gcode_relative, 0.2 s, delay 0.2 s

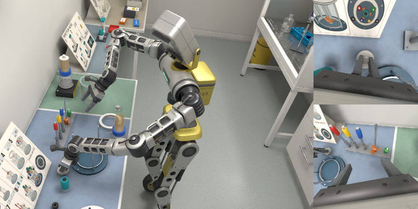R 490 -138 975, 61 9 -78, 15 -99 0, 86. L 622 157 828, 34 -16 -93, -44 -90 0, 17. Base. Camera 554 1146 2048, -27 -73 -63, -96 25 12

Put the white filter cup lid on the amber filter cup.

T2 G91 G1 X-0.2 Y-0.3 Z23.4 A0.0 B0.0 C-1.0 S13.3
